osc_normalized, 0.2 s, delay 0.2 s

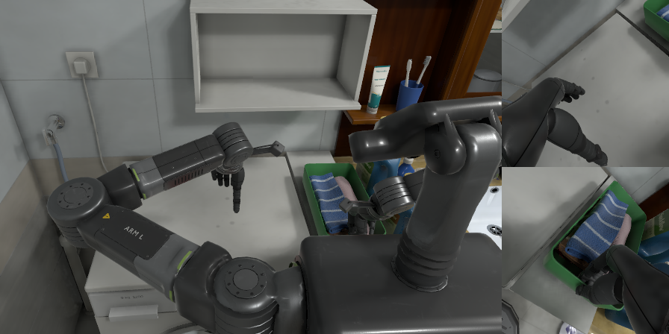R 391 -95 58, -15 -2 -99, 98 11 -15, 0, tips 15 40 126, 21 54 126, 4 53 126, -13 50 122, -28 49 109. L 442 231 173, -10 -1 -100, -99 -10 10, 96, tips 15 12 123, 21 -106 124, 4 -106 125, -13 -107 122, -28 -105 102. Base. Camera -301 249 786, 81 -7 -58, -6 -100 3

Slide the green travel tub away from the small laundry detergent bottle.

[0.069, 0.003, 0.005, 0.002, 0.004, 0.016, 1.00, 0.000, 0.000, 0.000, 0.000, 0.000, 0.000, 0.000, 0.000, 0.000, 0.000, 0.000, 0.000, 0.000, 0.000, 0.000, 0.000, 0.000, 0.000, 0.000, 0.000, 0.000, -1.00, 0.000, 0.000, 0.000, 0.000, 0.000, 0.000, 0.000, 0.000, 0.000, 0.000, 0.000, 0.000, 0.000, 0.000, 0.000, 0.000, 0.000, 0.000]
